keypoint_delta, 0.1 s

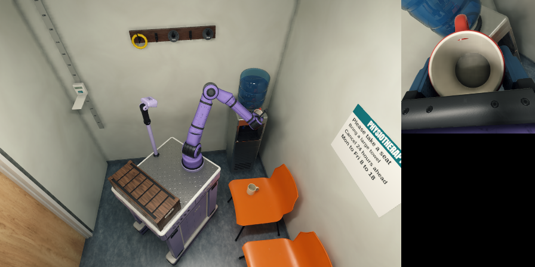R 440 1222 1312, 28 35 89, 83 38 -41, 78. Camera 2479, -1 74 67, 100 2 0

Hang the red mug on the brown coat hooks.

R484466536480478497467482529
